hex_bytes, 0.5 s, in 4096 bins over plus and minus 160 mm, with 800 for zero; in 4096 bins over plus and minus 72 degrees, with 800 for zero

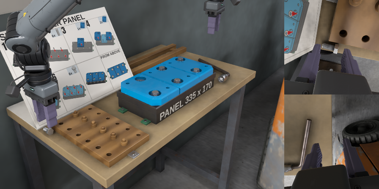R 298 399 1289, 0 100 0, 54 0 84, 40. L -280 485 737, 0 100 0, 77 0 -64, 39. Base. Camera 511, -1 48 88, 100 1 0

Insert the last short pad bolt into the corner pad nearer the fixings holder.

80080080080080080093A7D880E93E7FF80380EA66800800800
